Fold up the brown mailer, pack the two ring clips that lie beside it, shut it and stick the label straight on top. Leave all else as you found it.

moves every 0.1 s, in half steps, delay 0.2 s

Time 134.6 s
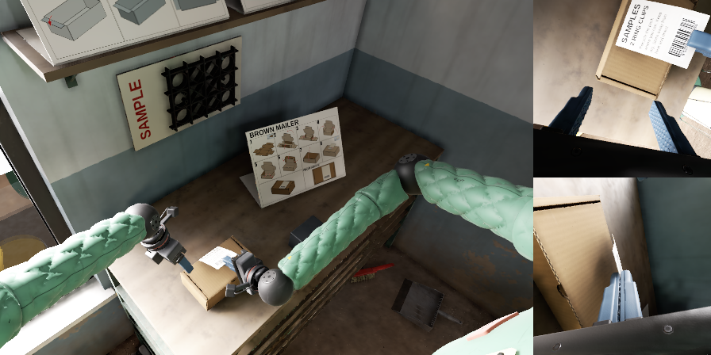C544 R486727390437547562466412533000e618662426 L458721387533594506578477441047e411610274

R507530493 L555532552499512496471e537548581
R505520495 L550534547499512496500e538546575
R504512497 L545536539499510496500e537546567
R504504499 L529538528500506498500e533546552
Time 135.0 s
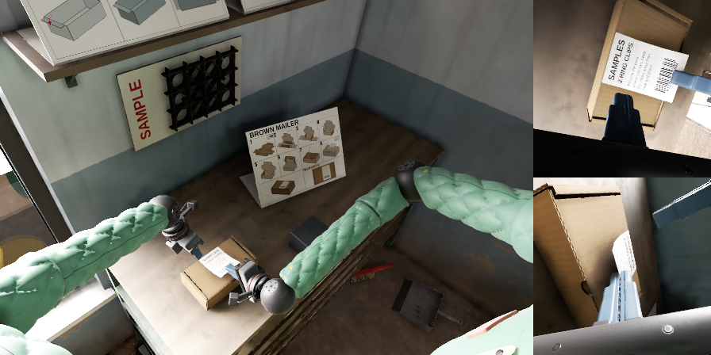C544 R487733389437547562466412533000e618665424 L468727397536593502572474436000e417618288

R502500500 L516538514e526542536
R502498500 L505534505e520536521
L504530499e517534518
L502522498e512522512
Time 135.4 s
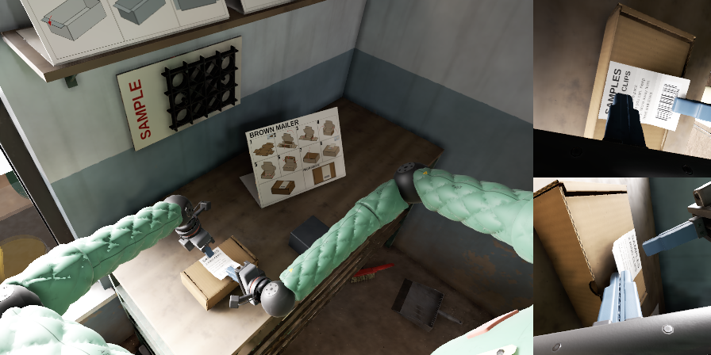C544 R487735389437547562467412533000e618666423 L472736402538593500569472433000e421624294

L502520498
hold
hold
R502498498500500500512
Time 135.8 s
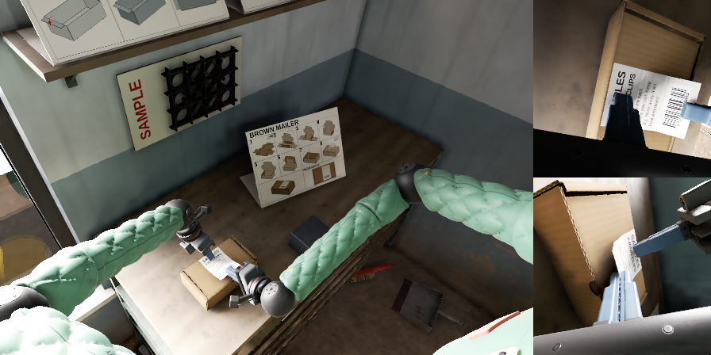C544 R487735389437547562467412533000e618666423 L472738402538593501569473433000e422625295

R503496495
R517486481
R535476468e511496504 L504516497
R557466465 L502506498
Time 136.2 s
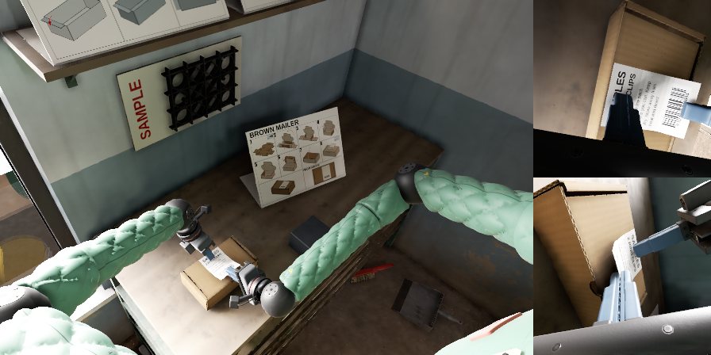C544 R487734389437546562467411532000e618666423 L472738402538593500569472433000e422625295

R572454478500500498520 L501494494503500504500
R570452519 L523486476503502516500
R570450548500500500520e574448535 L540484461502504524500
R573448565e585438537 L539494467500504524500
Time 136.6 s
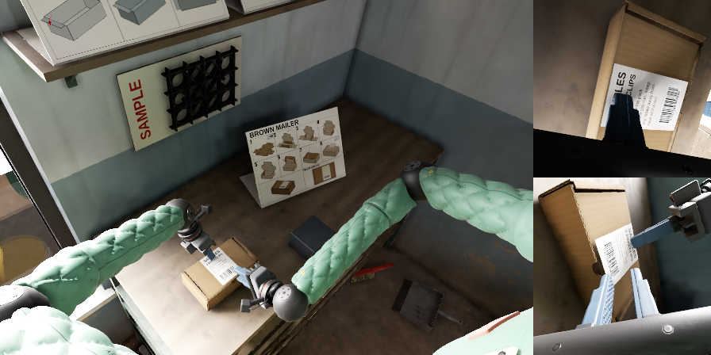C544 R498728385437547562466412533030e628663427 L473738401537593501569473433000e421623295

R570450572e588436533 L523510480499504516500
R564458573e585442525 L511524490499502508500
R555462568e576444518 L503526495
R533476539 L499520496
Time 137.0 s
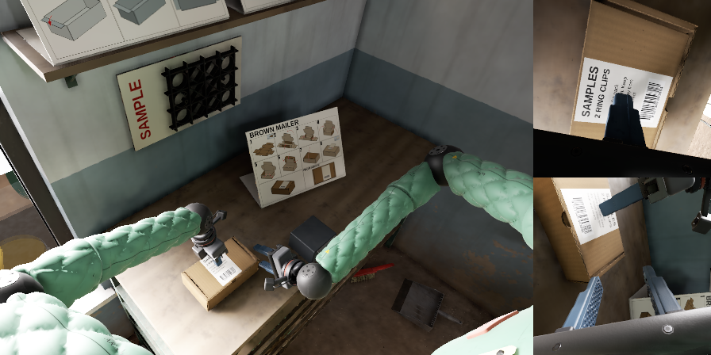C544 R512718398437547562466412533051e646650433 L480738396523597500570483431000e421618297

R510490513 L499518496
R498500500 L499506496
L505492491
L524484474501500504500e499486504
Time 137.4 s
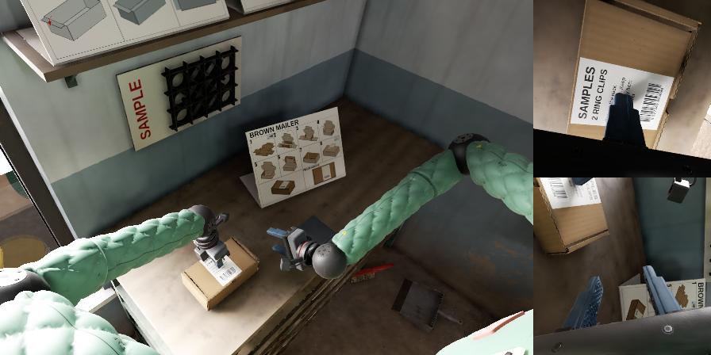C544 R519714405437547562466412533051e653646434 L480739396522597500571484431000e422619298

L544480457501502508500e499478508
L538492461500502510500
L523510478500500510500
L509524491
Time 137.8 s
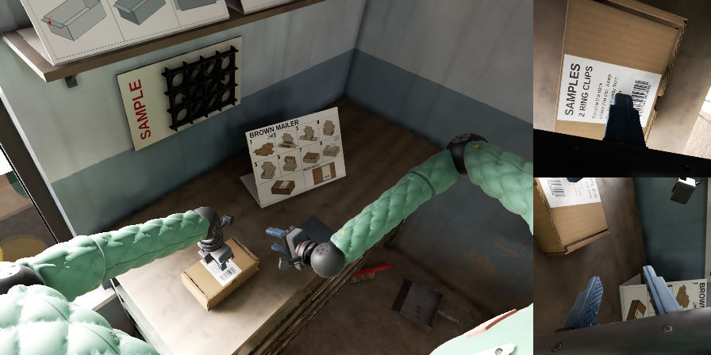C544 R518715406437547562466412533051e653646434 L485737390519598500570487430000e421614298

L502526498
L498518498
L498512498
L498490498
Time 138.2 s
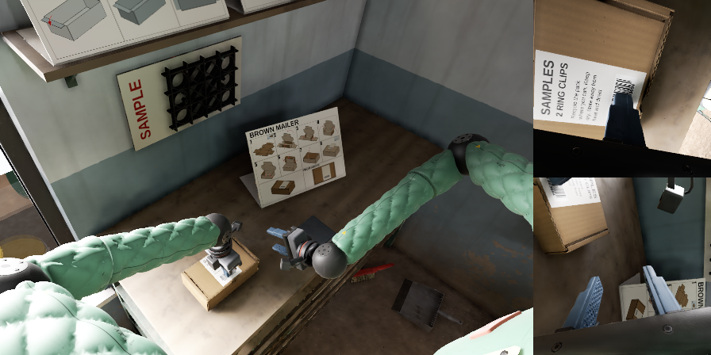C544 R519714406437547562466412533051e653646434 L487739389515599500571489431000e422616300

L498460498500500500540e496478499
L495422493500500500540e488456490
L489396483500500500540e480440475
L477394469500500500529e475446459
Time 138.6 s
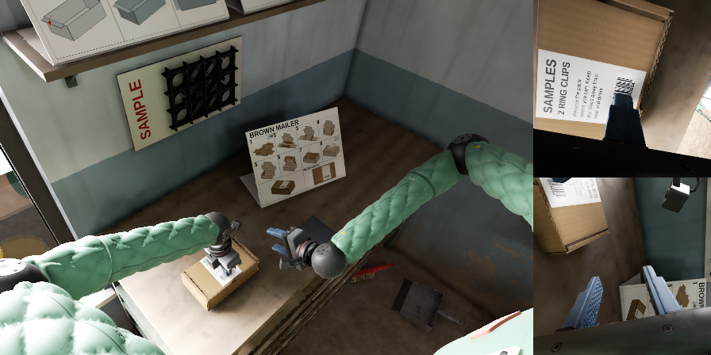C544 R518715406437547562466412533051e653646434 L486735389515599500571489431010e420610298

L470402462e474448451
L477442471e485476468
L490480487e497500492
Le503508508
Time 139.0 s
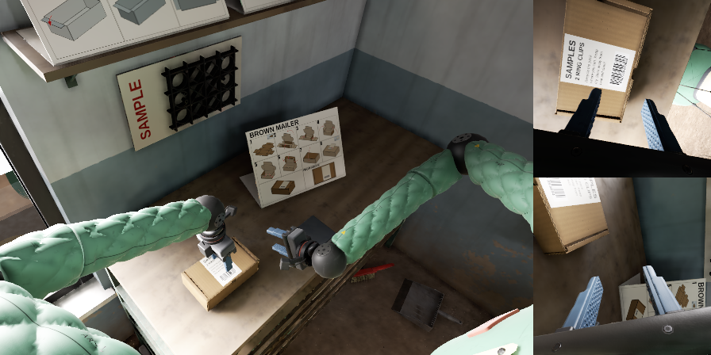C544 R519714405437547562466412533051e653646434 L482715383515599500571489431050e415599288

hold
hold
hold
L501496496
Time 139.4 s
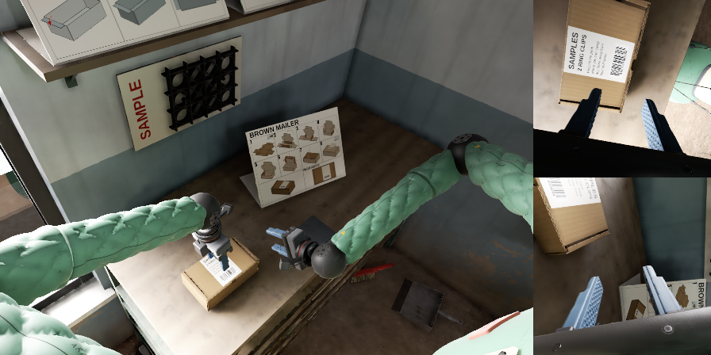C544 R518714406437547562466412533051e653646434 L481714383515599500571489431050e415599288

R501494496
hold
R500498498
hold
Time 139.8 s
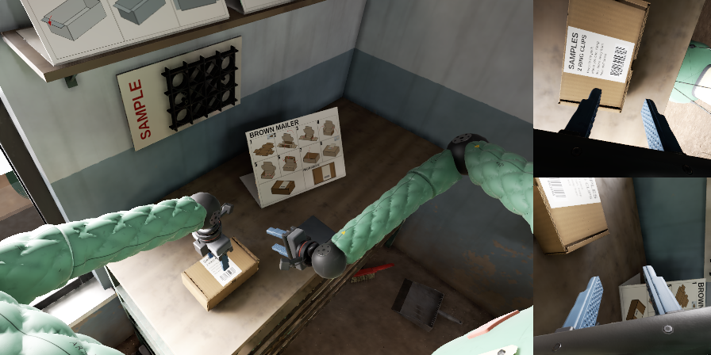C544 R518714406437547562466412533051e653646434 L481714383515599500571489431050e415599288

hold
hold
hold
hold
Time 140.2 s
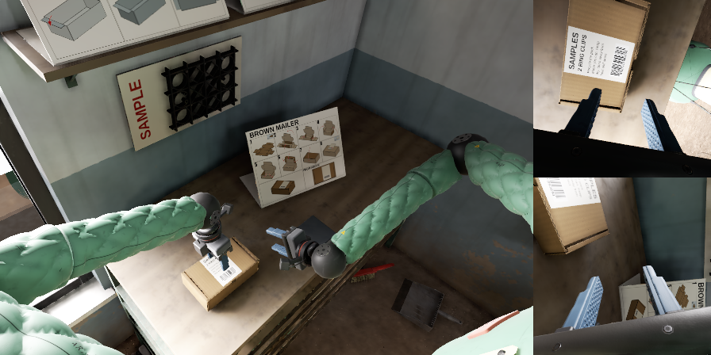C544 R518714406437547562466412533051e653646434 L481714383515599499571489431050e415599288

hold
hold
hold
hold
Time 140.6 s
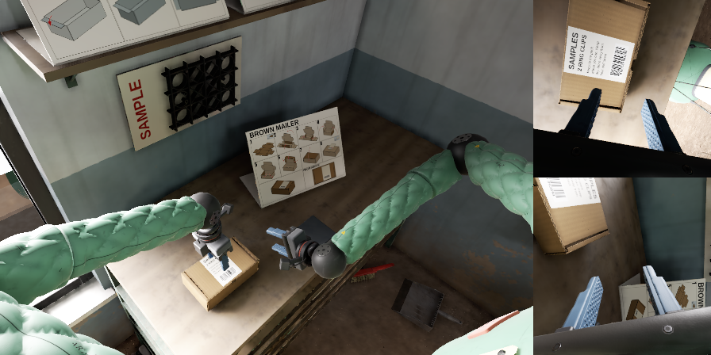C544 R518714406437547562466412533051e653646434 L481714383515599500571489431050e415599288

hold
hold
hold
hold
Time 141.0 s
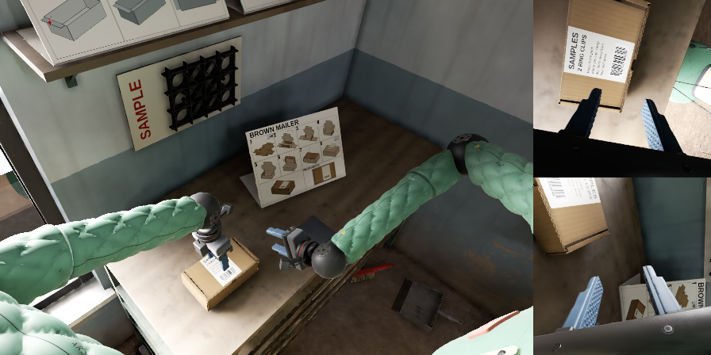C544 R518714406437547562466412533051e653646434 L481714383515599499571489431050e415599288

done
